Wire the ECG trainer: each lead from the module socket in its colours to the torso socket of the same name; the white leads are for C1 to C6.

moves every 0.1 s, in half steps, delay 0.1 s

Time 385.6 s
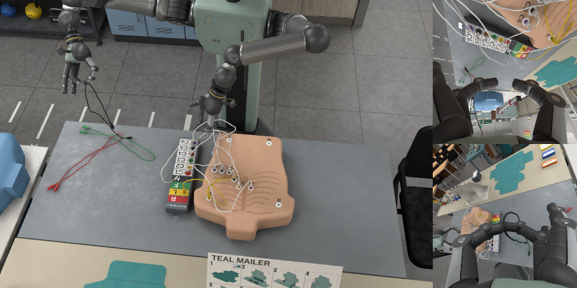C553 R383764524532551420410542491000t500491629i523577645m500504632r477577646e373766646 L480819512462589477528488405022t500521629i523397629m500481631r477398629e582742542

R520384497474470502500t500512491m500479484 L469514510499482504500
R543386489481474507500t500513491i500501500m500479483 L469516510500480506500
R564392484488478509500 L468516512500480506500
R580404482496482509500 L472514511500480508500e460504498
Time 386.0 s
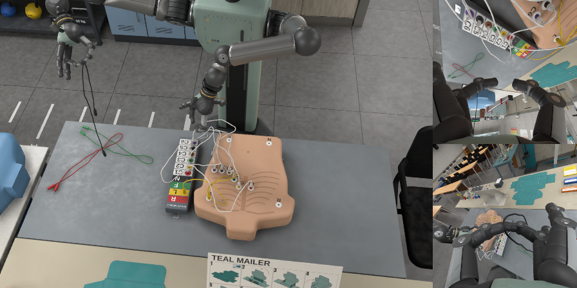C553 R391743521544543421412536470000t500491629i523578645m500504632r477578646e376756639 L474822513462588472541489409022t500521629i523397629m500481631r477398629e574743541

R592416481502488510500 L472514511500480508500
R604422478507492513500e553412450 L472512511500480508500
R605438476513494511500t500510494i500499500m500483488r500499500e564412449 L476510510502482508500
R607448475515496511500t500507496m500488492e570418450 L477510508502484508500
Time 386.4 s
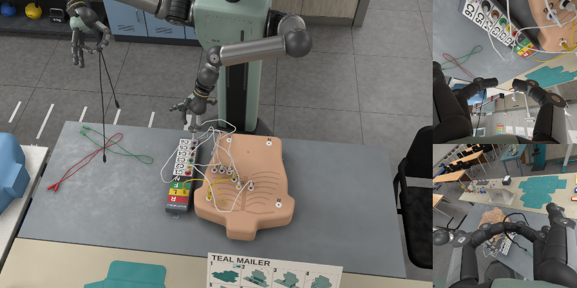C553 R415726516546552428411531465000t500491630i523577646m500504632r477577646e388737629 L466826515461586467556493417022t500521629i523397629m500481631r477398629e567744540

R599466475513500509500e565434461 L481510507502486508500
R591482477512500507500e558448467 L483508508502486508500
R582492482509500504500r500501500 L485504508501488506500
R575494486507500502500 L487504507501490506500
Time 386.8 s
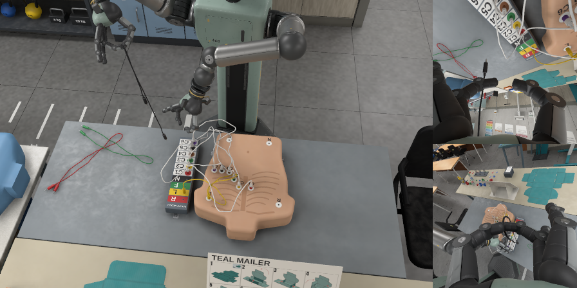C553 R434722511543560433410529468000t500491630i523577645m500504632r477577646e400726621 L462827516460585464564497423022t500521629i523397629m500481631r477398629e563746540

R563498488 L491504504501492504500
R553498489500500502500 L495502505501494504500
R541498492 L495500505501494504500
R532498496 L497500503
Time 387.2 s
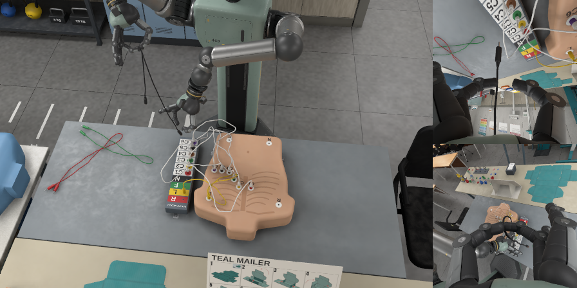C553 R443722508543562434410529468000t500491630i523577645m500504632r477578646e404723618 L461828517460584463567500426022t500521629i523397629m500481631r477398629e561747539

R522498499 L499498502500498502500
hold
R504498501 L502498501500500500500
hold
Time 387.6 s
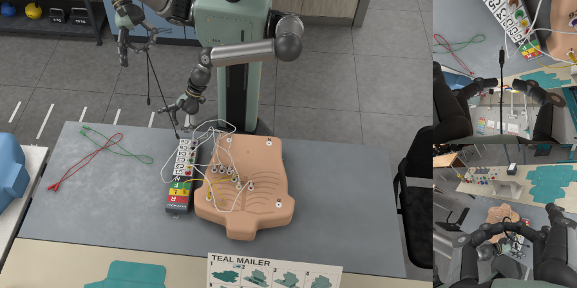C553 R446722508543562434410529468000t500491630i523577645m500504632r477578646e405723617 L460828517460584463568500427022t500521629i523397629m500481631r477398629e560747539

hold
hold
R505498503 L504498501
R507498502
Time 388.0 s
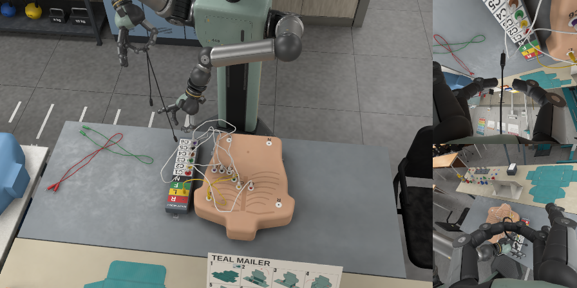C553 R446722508543562434410529468000t500491630i523577645m500504632r477578646e405723617 L460828517460584463568500427022t500521629i523397629m500481631r477398629e560747539

L504498501
R505498503
hold
hold
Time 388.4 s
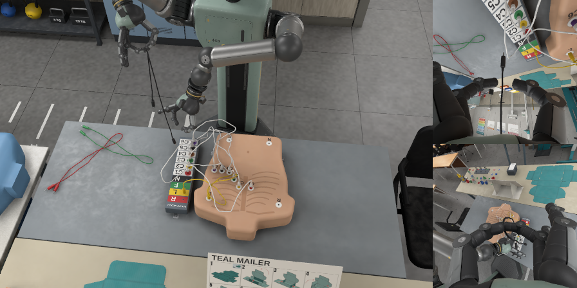C553 R446723508543562434410529468000t500491630i523577645m500504632r477578646e405723617 L460828517460584463568500427022t500521629i523397629m500481631r477398629e560747539

hold
hold
hold
hold
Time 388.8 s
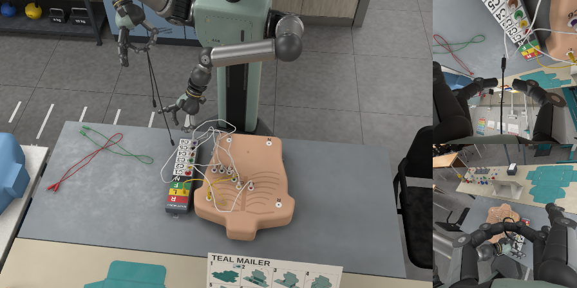C553 R446722508543561434410529468000t500491630i523577645m500504632r477578646e405723617 L460828517460584463568500427022t500521629i523397629m500481631r477398629e560747539

hold
hold
hold
hold
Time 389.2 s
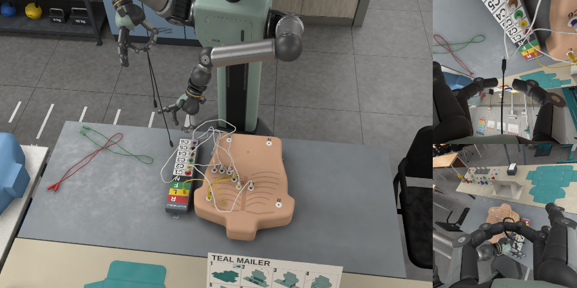C553 R446722508543561434410529468000t500491630i523577645m500504632r477578646e405723617 L460828517460584463568500427022t500521629i523397629m500481631r477398629e560747539

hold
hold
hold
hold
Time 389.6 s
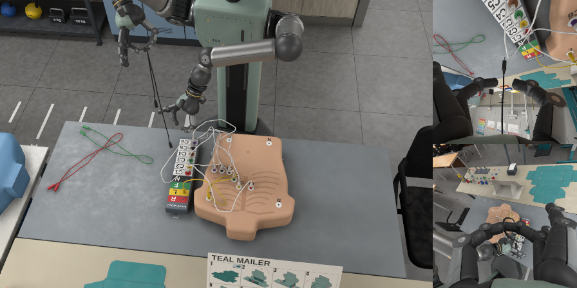C553 R446722508543561434410529468000t500491630i523577645m500504632r477578646e405723617 L460828517460584463568500427022t500521629i523397629m500481631r477398629e560747539

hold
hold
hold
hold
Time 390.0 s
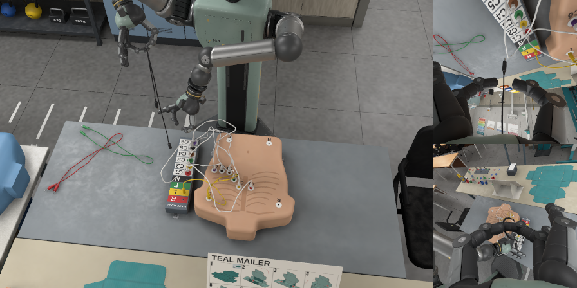C553 R446722508543562434410529468000t500491630i523577645m500504632r477578646e405723617 L460828517460584463568500427022t500521629i523397629m500481631r477398629e560747539

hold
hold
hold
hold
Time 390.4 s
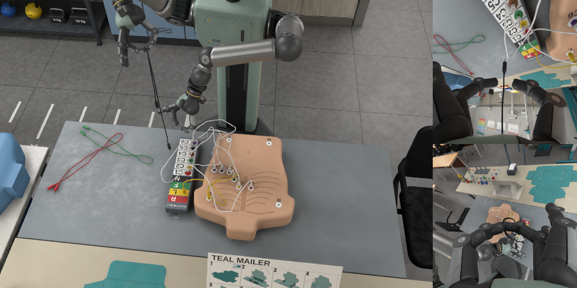C553 R446722508543562434410529468000t500491630i523577645m500504632r477578646e405723617 L460828517460584463568500427022t500521629i523397629m500481631r477398629e560747539

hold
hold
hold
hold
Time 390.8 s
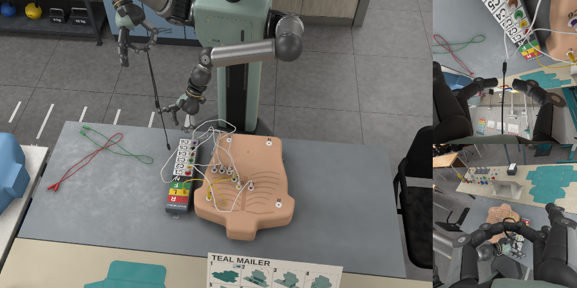C553 R446722508543562434410529468000t500491630i523577645m500504632r477578646e405723617 L460828517460584463568500427022t500521629i523397629m500481631r477398629e560747539

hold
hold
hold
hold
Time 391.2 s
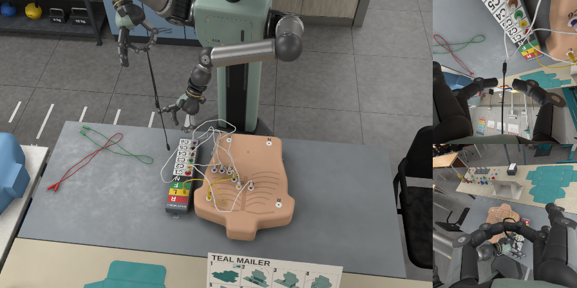C553 R446722508543561434410529468000t500491630i523577645m500504632r477578646e405723617 L460828517460584463568500427022t500521629i523397629m500481631r477398629e560747539

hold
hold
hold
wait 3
L495514495
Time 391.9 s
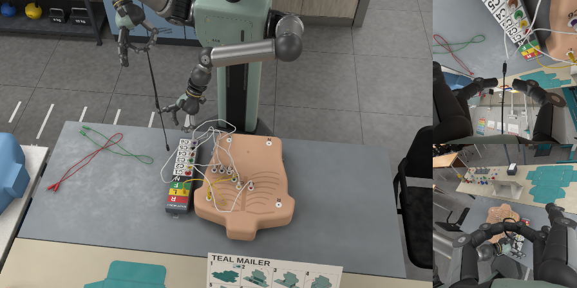C553 R446722508543561434410529468000t500491630i523577645m500504632r477578646e405723617 L460828517460584463568500427022t500521629i523397629m500481631r477398629e560747539

L484528487
L477536483
L474536478
L471530474
